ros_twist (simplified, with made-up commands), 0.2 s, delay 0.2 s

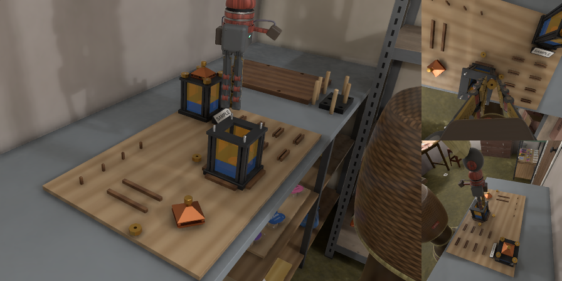R 481 211 189, -1 0 -100, 44 -90 0, 23. Camera -21 871 546, 56 -66 -50, -74 -67 5

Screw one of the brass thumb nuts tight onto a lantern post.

twist: {linear: {x: 0.000, y: -0.003, z: 0.000}, angular: {x: -0.01, y: 0.03, z: 2.04}}
gripper: {position: 0.015}
